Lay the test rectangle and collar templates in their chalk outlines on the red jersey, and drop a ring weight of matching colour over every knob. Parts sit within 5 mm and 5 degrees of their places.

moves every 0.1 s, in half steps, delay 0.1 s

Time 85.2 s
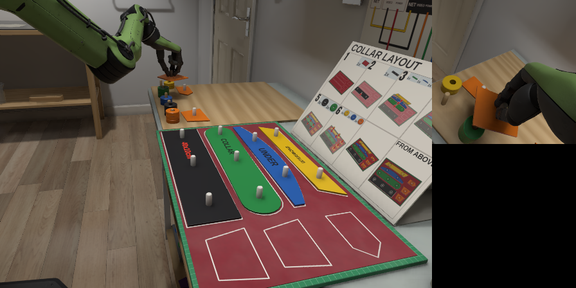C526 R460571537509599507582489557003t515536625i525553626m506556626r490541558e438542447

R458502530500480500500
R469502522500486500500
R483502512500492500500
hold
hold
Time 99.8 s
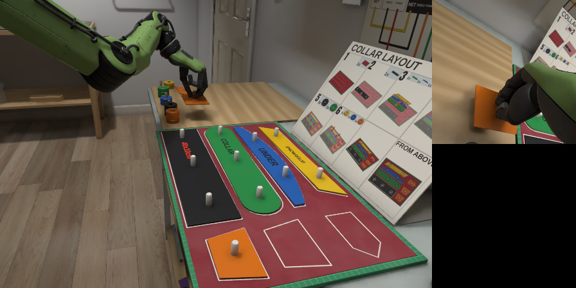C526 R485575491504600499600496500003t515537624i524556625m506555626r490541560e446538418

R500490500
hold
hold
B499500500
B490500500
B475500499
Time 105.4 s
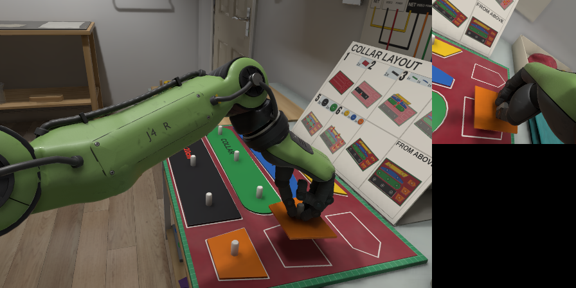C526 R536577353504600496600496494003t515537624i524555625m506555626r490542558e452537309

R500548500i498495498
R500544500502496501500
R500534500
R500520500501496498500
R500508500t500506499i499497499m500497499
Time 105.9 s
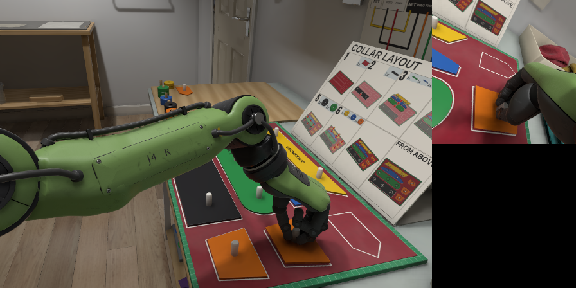C526 R536589353502600498600498494003t515537624i524555625m506555625r490542558e451538310

R498502499r500500501
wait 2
Rt500504499i500497499m500498499
Rt500501500i500499500m500499500
Rt500499500i500501500m500501500
Rt500498500i499502500m500502500
Rt500497500i500503500m500504500
Rt500495500i500504500m500505500
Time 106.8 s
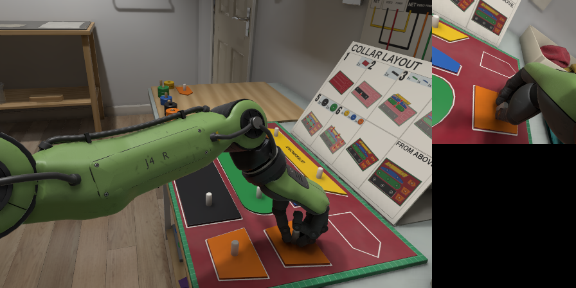C526 R536589353502600498600497495007t515536625i524558626m506557626r490542559e451539310

Rt500491499i500510499m500509499r500499503
Rt500491499i500507499r500499504
Ri500504500m500504500r500499505
Rt500499500r500499504
R500496500
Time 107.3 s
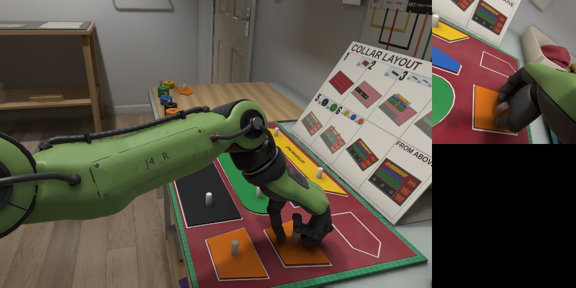C526 R536589353502600498600497495025t515526624i524566625m506566625r490541564e450539310

R500482500500504500500t500502500
R500462500500506500500r500500501
R498438492500512500500
R494428481499520502500
R490448463501528503500
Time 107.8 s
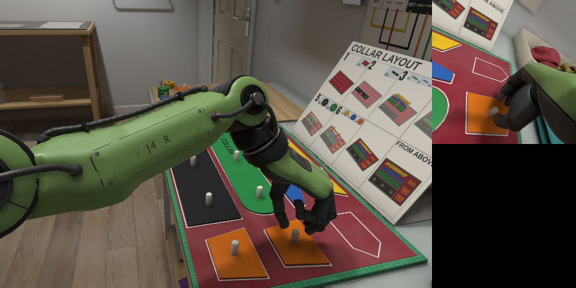C526 R536580351502600498599497488023t515528624i524566626m506565626r490540566e452538309

R487476448502534501500
R486494442502536501500
R487498443502538501500
R487500448502538501500
R488502450502536501500
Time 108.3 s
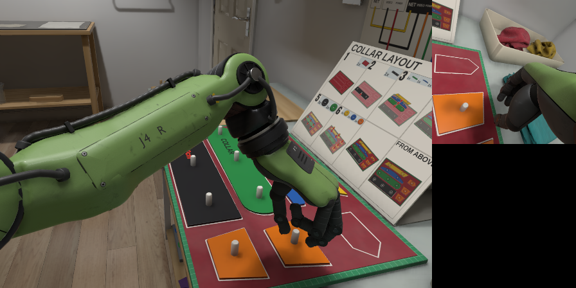C526 R532575338501600500590499457023t515528624i524566626m506565626r490540566e453537301

R489504453501536503500
R490506456501536503500
R490504463500530500500
R492502473500520500500
R496500486500510500500
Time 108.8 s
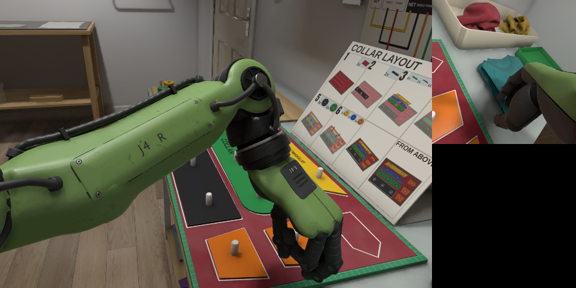C526 R530576327500600500573500432023t515528624i524566626m506565626r490540566e453536297

R498500495
hold
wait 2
R500500500500500500500
B505500500
B517500500
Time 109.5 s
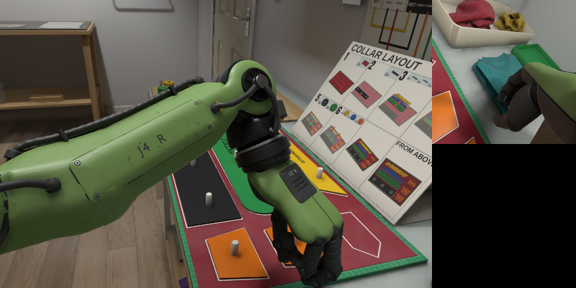C526 R530576326500600500571500430023t515528624i524566626m506565626r490540566e454536296

B532500497
B542499490
B542499487
B532498488
B516499490
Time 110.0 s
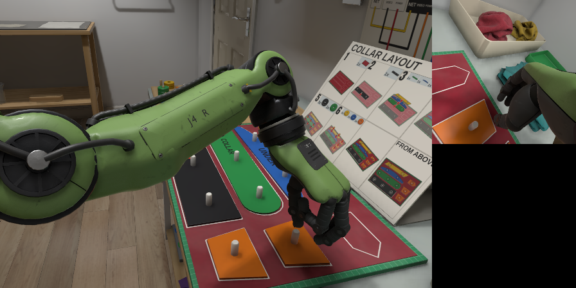C526 R539577345500600500573500431023t515528624i524566626m506565626r490540566e462536312

B506499498
B507499513
B515499527
R503504511 B522499536
R501504510 B529500544
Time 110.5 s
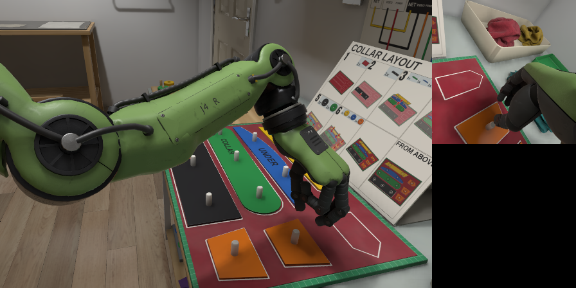C526 R541576356500600501575500434023t515528624i524566626m506565626r490540566e467536321

B534500553
B539501561
B542501568
B545502574
R499500504 B548502578
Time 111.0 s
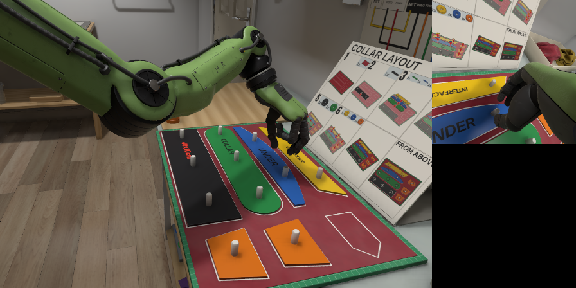C526 R539576415500600500588500452023t515528624i524566626m506565626r490540566e473536361

B550503581
B550503581
B549503581
B547503577
B545503574
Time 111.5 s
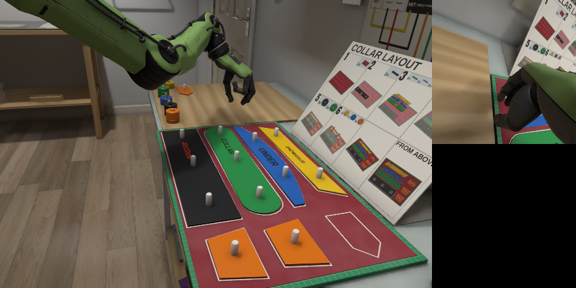C526 R515576490500600500598500480023t515528624i524566626m506565626r490540566e469536419

B542502568
B538502561
B534501554
R499498498 B528501545
R501498498 B522501535
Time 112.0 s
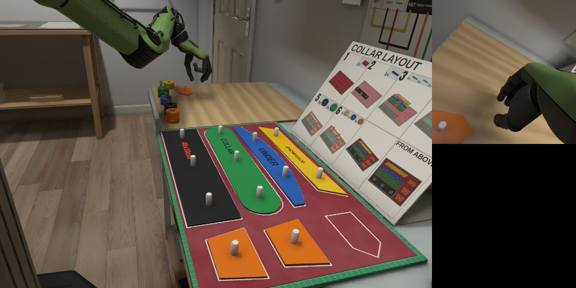C526 R482576542500600500600500503023t515528624i524566626m506565626r490540566e452536463

B515500526
B508500513
R503500497
hold
hold
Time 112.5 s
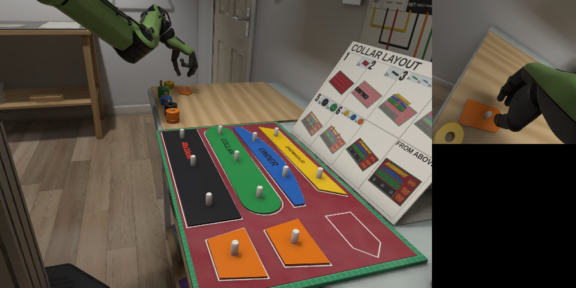C526 R472576554500600500600500509023t515528624i524566626m506565626r490540566e445536477

hold
hold
R497508505500494500500
R497516507500488500500
R495528507500486500500
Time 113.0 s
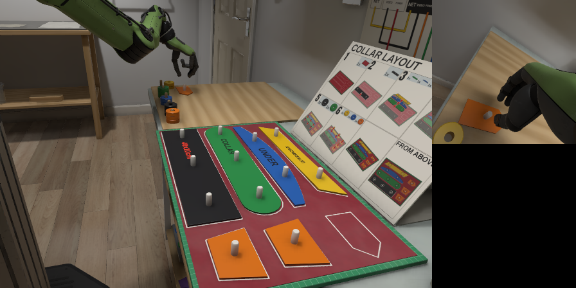C526 R472577554500600500599500512023t515528624i524566626m506565626r490540566e445536477

R495536507500486500500
R497542505500488500500
R500544502500488500500
R500538500500490500500
R500526500502492500500
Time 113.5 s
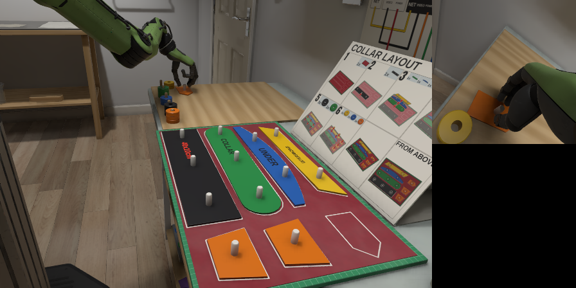C526 R471588555500600500597500524023t515528624i524566626m506565626r490540566e444539475

R498512500
hold
hold
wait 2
Rt500504500i500495500m500495500
Ri500494500m500494500
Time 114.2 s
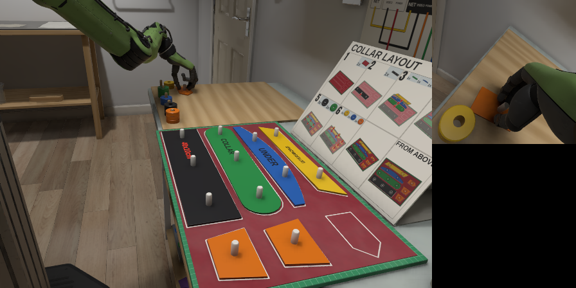C526 R471590555500600501597500526022t515528624i524565626m506565626r490540566e443540474

Rt500504500i500494500m500494500
Rt500504500i500494499m500494499
Rt500504500i500494499m500494499
Rt500504500i500495500m500494500
Rt500504500i500496500m500495500
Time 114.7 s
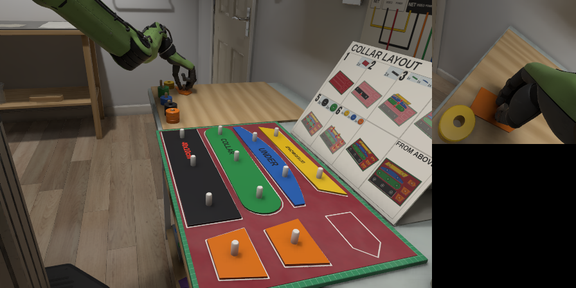C526 R471590555500600501597500526007t515534624i524556625m506556625r490540566e443540474

Rt500499500i500496500m500501500
Rt500503499i499499500m500498499
Rt501508498i499498499m500496498r500500498
Rt501506498i499500499m500497498r500500497
R500494500500502500500t500506498i500499499m500497498
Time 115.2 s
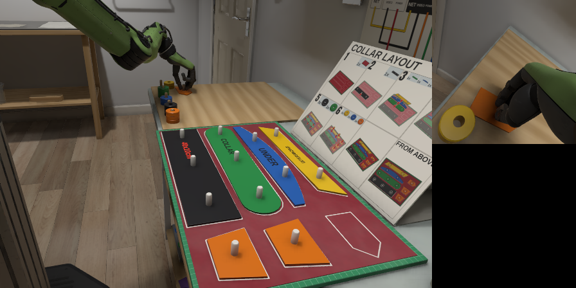C526 R471590555500600501597500526004t515535624i524554625m506555626r490540565e443540474

R500488500t500505499m500497499r500500497
R500478500500502498500
R500472498500502498500r500501498
R500462500
R500456500499500496500
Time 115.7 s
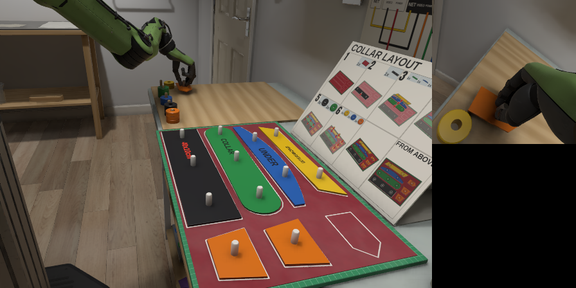C526 R471585555501600500597499524005t515535625i524554625m507555626r490541561e444539474

R498454500499498496500
R498456498499498496500
R500464500
R500472500
R500484500
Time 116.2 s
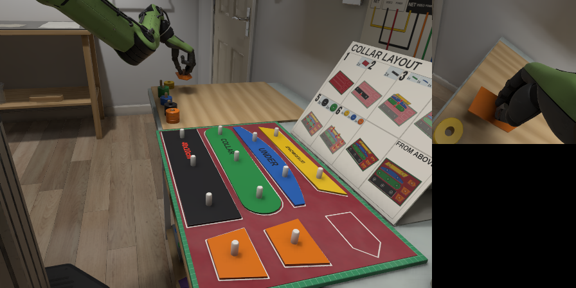C526 R471574555504600500597496525005t515535625i524554625m507555626r490541561e446537475

R500494500500500500500
hold
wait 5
R487498505500494500500
R475494509500488500500
R464492514500480500500
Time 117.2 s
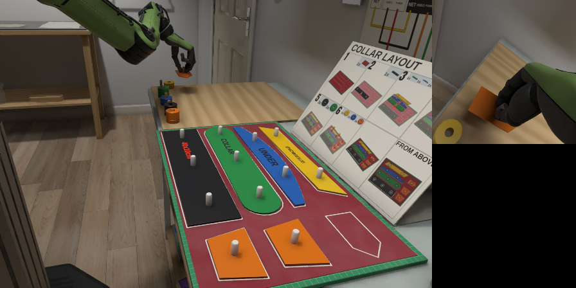C526 R470573556504600500596496527005t515535625i524554625m507555626r490541561e446537475

R455494518500474500500m499496498r500500499
R445496522500468500500
R438498524498466500500
R434498526498464500500
R433498529498464500500
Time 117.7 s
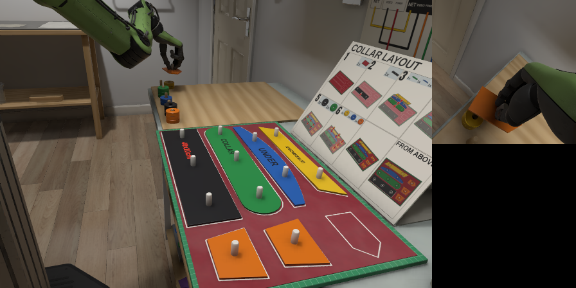C526 R458571561504600500587496550004t515535625i524554625m506555626r490541560e442540475

R431496529498464500500
R429498530498464500500
R425498530498462500500
R423500531498462500500
R423500531498464500500
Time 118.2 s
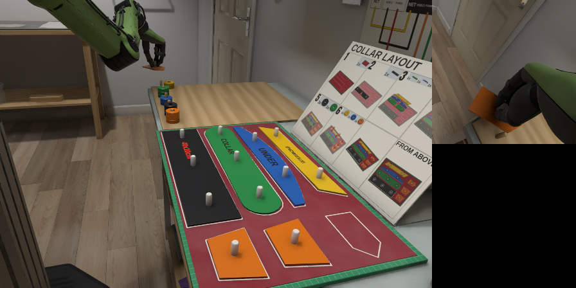C526 R439571568504600499565498576004t515535625i524554625m506555626r490541560e433543479

R419500532498464500500
R415500534500464500500
R411502535500464500500
R406504537500464500500
R404504537500464500500
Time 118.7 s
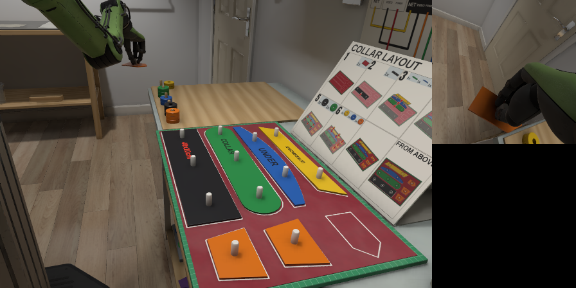C526 R418571577505600499536499593004t515535625i524554625m506555626r490541560e419544484

R411504533502468500500
R425504530502474500500t499505498
R441504523500482500500
R458502515500488502500
R477500507500494500500
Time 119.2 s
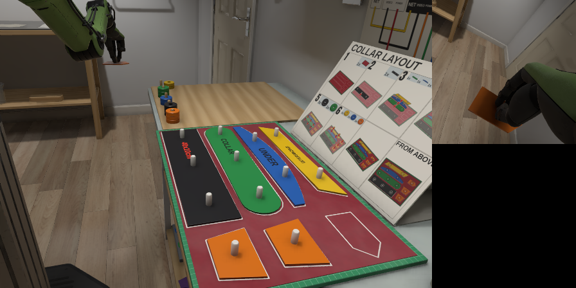C526 R396572585505600501510499600004t515535624i524554625m506555626r490541560e405540490

R492500502500498500500
hold
hold
B498500498
B492500490
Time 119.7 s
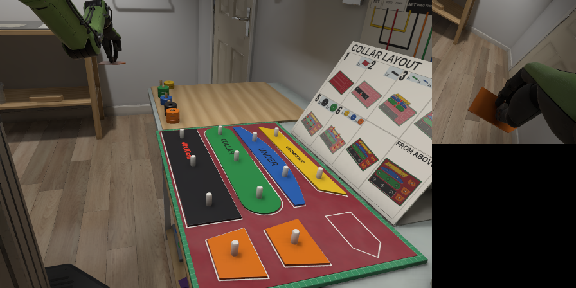C526 R394573586505600501507499600004t515535624i524554625m506555626r490541560e404540491

B482500478
R505496495 B472501465
B463502453
B456502444
R499498498 B450503438
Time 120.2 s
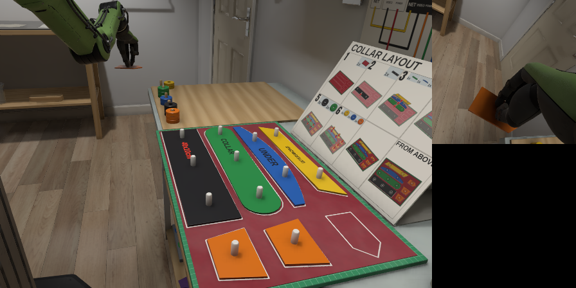C526 R419573569505600500518499598004t515535624i524554625m506555626r490541560e415540476

B445504431
R501498497 B440504426
B437505424
B435505422
B436505422
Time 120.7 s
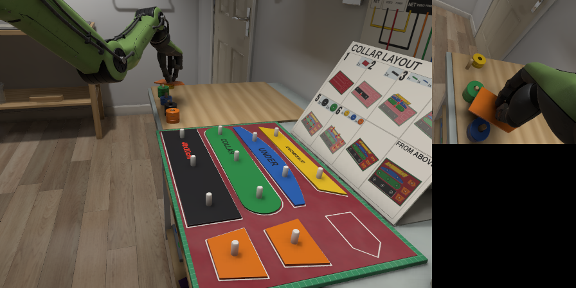C526 R467573517505600499544499590004t515535624i524554625m506555626r490541560e438540430

R497498500 B437505425
B440504428
B445504434
B451503440
R500500503 B457503448
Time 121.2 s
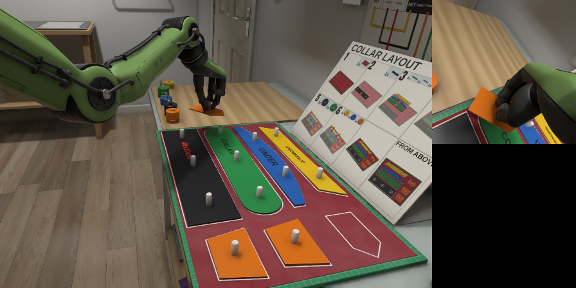C526 R500572452505600498567499574004t515535624i524554625m506555626r490541560e448540376

B465502459
R500502503 B473502469
R499502504 B483501481
B492501491
R500502507 B501501492
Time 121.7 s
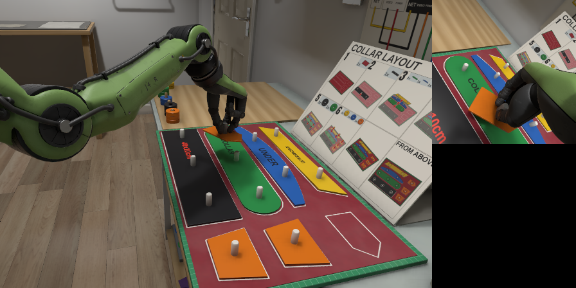C526 R508572421504600498575498566004t515535624i524554625m506555626r490541560e448540347

B509501480
R503502499 B517500463
B523500446
R504502498 B528499435
B532498427
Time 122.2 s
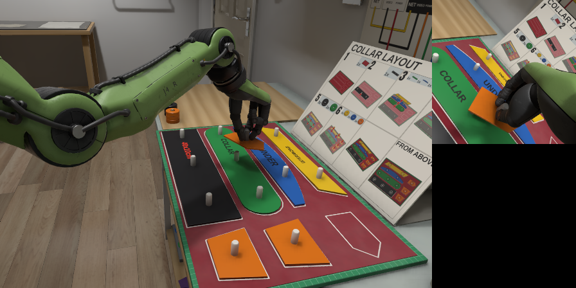C526 R523573411504600497582499557004t515535624i524554625m506555626r490541560e454540344

R500500500 B534498422
R501500498 B534498422
B533498425
B530498430
B526498440
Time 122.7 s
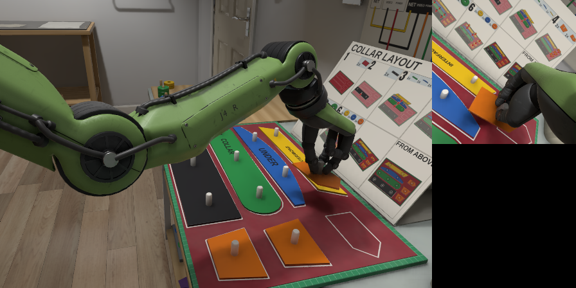C526 R554573378503600496594499534004t515535624i524554625m506555626r490541560e469540331

R498498502 B520499453
B513499470
B506499486
R496496502
hold
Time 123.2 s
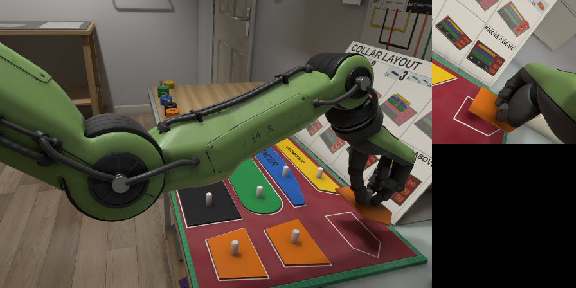C526 R565573359502600496598499522004t515535624i524554625m506555626r490541560e476540322

hold
hold
hold
R500500500
hold
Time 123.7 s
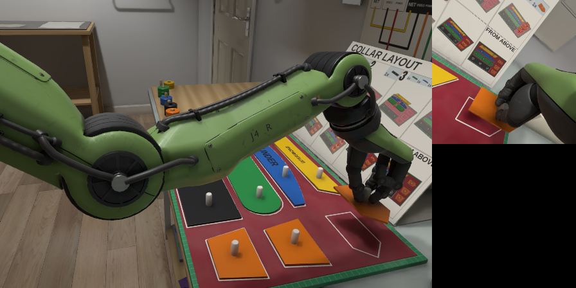C526 R565573360502600496597499523004t515535624i524554625m506555626r490541560e476540323

hold
R502518502500498498500 B500500500
R502536504502498496500
R500548504502498496500
R500548502503498494500
R500548500502498496500
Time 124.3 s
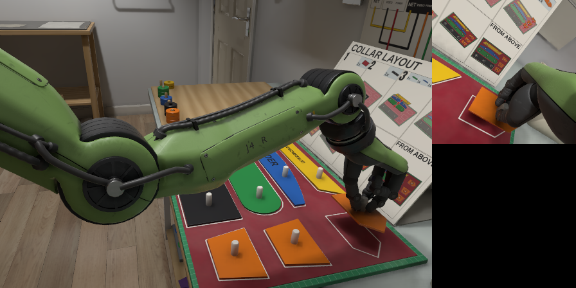C526 R565579361504600497597497524004t515535624i524554625m506555626r490541560e475541322

R500546500500498498500
R502534500
R500522500
R500508502500500500500
hold
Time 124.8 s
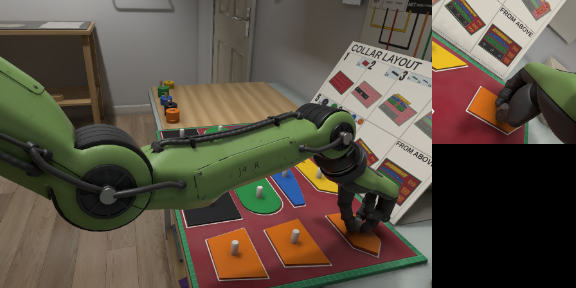C526 R565589361506600498597495525004t515535624i524554625m506555626r490541560e473543322

R500500500
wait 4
R500500498
hold
hold
hold
Rt500502500i500499500m500498499
Rt500499500i500499500m500499500
Rt500498500i500502500m500502500
Rt500497500i500503500m500503500
Rt500496500i500505500m500504500
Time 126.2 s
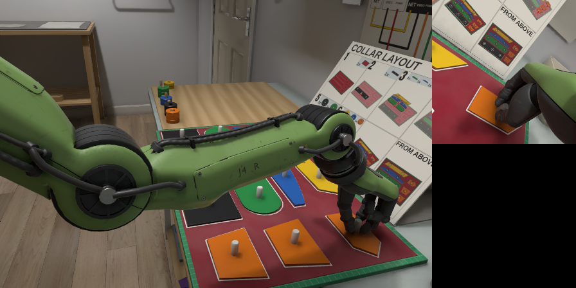C526 R565589361506600498597495525006t515534624i524555625m506555626r490541560e473543322

Rt500492500i500510500m500510500r500500502
Rt500482500i500517500m500517500r500499504
Rt500476499i500519500m500519499r500499504
Rt501477498r500499504
Rt500492500m500506500
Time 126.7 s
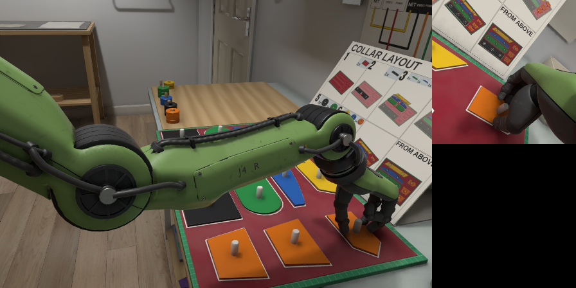C526 R565589361506600498597495525039t515518624i524572625m506572626r490541563e473543322

Rt500504500
Rt500508501
hold
hold
R500488500
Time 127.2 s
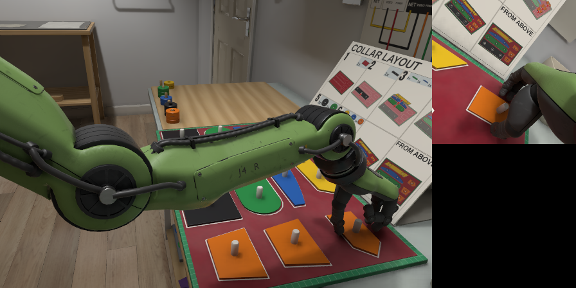C526 R565590361506600498597495525050t515514624i524578625m506579626r490540566e473543322

R500468500t500501500
R494444497500504502500
R484424495502510504500
R471434489503514506500
R457472484503514508500
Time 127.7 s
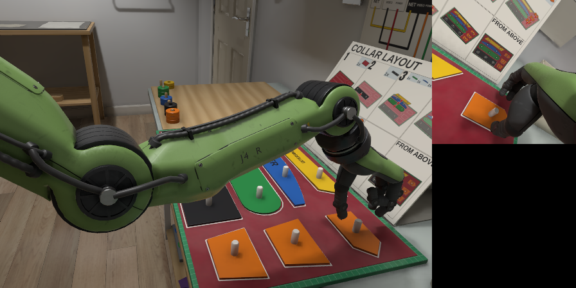C526 R564579360505600498597496522048t515515624i524578625m506578626r490540566e474543321

R461500487503510508500
R480506494502506504500
R496502500
hold
hold
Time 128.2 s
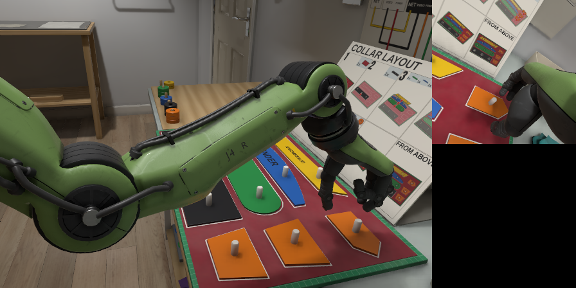C526 R557575358500600500599500514048t515515624i524578625m506578626r490540566e471546318

hold
B499500501
B493500507
B481500519
B466499534
R494494499 B454498547
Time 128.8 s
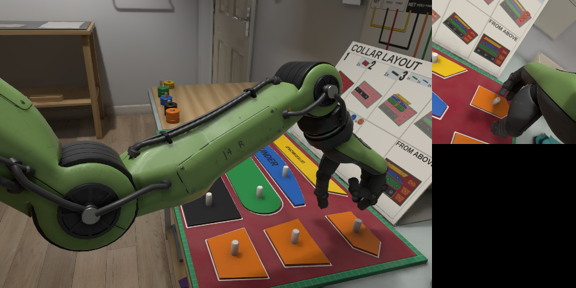C526 R554576360500600500599500516048t515515624i524578625m506578626r490540566e468546319

B445497555
B440497559
R500500500 B438497561
B440497560
B444497556
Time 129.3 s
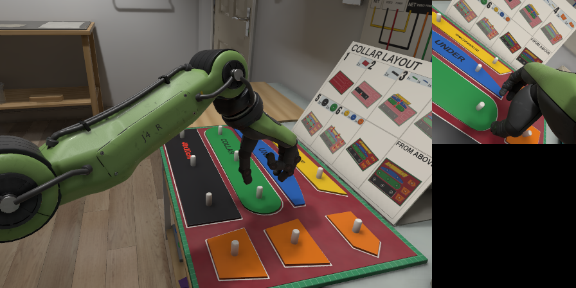C526 R521575378500600500593500536048t515515624i524578625m506578626r490540566e447546320

B452498548
R502502501 B463498537
B477499523
R504504502 B492499509
B506499507
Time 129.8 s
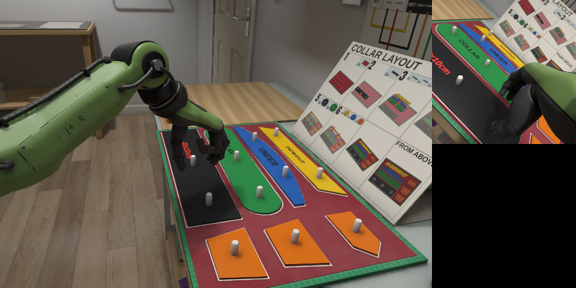C526 R493575386500600500586500551048t515515624i524578625m506578626r490540566e429546317

B520500520
B534501537
R500504509 B545502550
B554502558
B560503564
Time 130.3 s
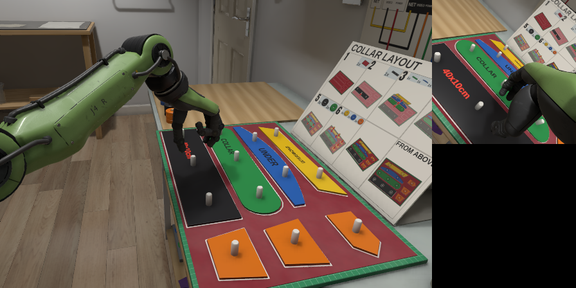C526 R491575410500600501581500558048t515515624i524578625m506578626r490540566e434546336

B562504566
B560504566
B556503559
B548502550
B538502539
